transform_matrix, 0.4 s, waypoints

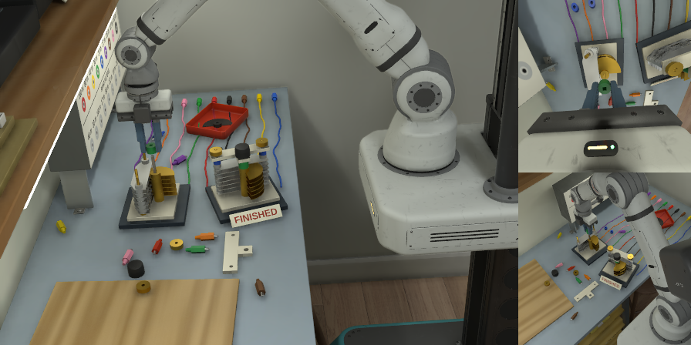R 617 -81 163, 0 0 -100, -100 3 0, 21. Base. Camera 374 1312 924, 1 -85 -52, -100 3 -6
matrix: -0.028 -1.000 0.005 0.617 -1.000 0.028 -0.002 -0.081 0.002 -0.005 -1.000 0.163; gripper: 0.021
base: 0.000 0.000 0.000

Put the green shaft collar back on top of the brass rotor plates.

matrix: -0.021 -1.000 0.002 0.617 -1.000 0.021 0.006 -0.080 -0.006 -0.002 -1.000 0.157; gripper: 0.015
